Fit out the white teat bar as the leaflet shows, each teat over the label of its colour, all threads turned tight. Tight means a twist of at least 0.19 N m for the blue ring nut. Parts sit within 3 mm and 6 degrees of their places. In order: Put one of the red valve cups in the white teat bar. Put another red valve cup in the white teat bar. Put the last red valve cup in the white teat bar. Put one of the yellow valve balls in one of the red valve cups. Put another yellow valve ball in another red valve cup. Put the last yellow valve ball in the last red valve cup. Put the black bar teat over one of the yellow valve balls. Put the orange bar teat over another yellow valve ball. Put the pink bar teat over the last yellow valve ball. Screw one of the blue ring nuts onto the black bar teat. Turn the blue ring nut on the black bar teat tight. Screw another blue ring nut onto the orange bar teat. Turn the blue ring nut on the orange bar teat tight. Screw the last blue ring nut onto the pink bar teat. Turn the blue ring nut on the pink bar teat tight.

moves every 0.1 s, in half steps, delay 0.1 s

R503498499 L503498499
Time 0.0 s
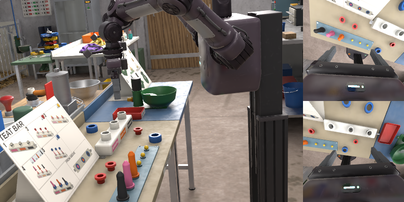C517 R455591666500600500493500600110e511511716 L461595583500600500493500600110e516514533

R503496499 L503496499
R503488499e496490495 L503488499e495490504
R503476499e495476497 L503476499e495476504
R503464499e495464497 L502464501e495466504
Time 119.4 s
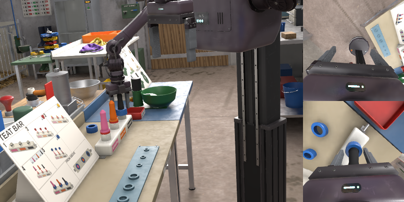C517 R450643693500600500584500554063e506523694 L507549479500600500437500577110e582469476

R503498499500426500500
R500496500500404500500e473472494
R500496500500392500500
R502496501500390500500
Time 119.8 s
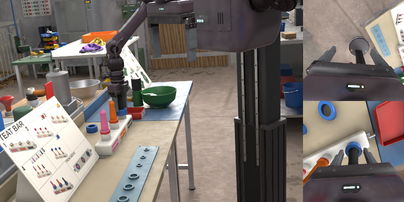C517 R449642693500600500531500595063e500517693 L507549479500600500437500577110e582469476

R504498500500390500500e474478493
R504498500500390500500
R503496499499390502500
R503498499499388502500
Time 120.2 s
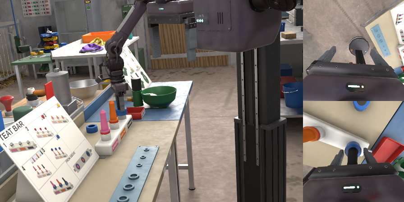C517 R449642694501600500459500591063e496513692 L507549479500600500437500577110e582469476

R501498498500388500500
R503498499500388500500e478490490
R502498501500390500500
R503498502501390503500
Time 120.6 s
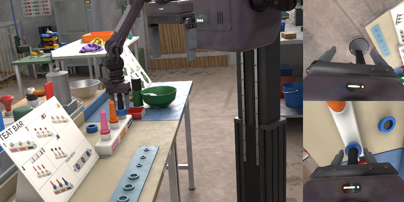C517 R449642693501600500404501529063e491509690 L507549479500600500437500577110e582469476

R504498500501388503500
R503498499500388500500e484496492
R501498498500390500500
R502498501500390500500
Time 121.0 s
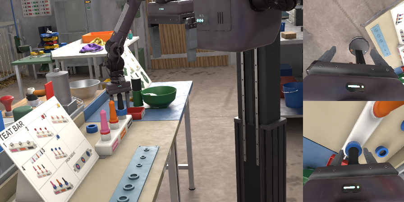C517 R449642693500600500421500439063e486506687 L507549479500600500437500577110e582469476

R503498499500388500500
R503498499500388500500
R503498499499390502500e492496495
R502498501499390502500
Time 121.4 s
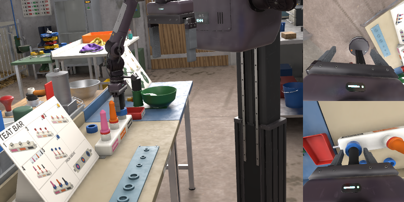C517 R450642693500600501483501401063e483504686 L507549479500600500437500577110e582469476

R502496501500404500500
R503498499500428500500
R503498499500458500500
R503498499500484500500
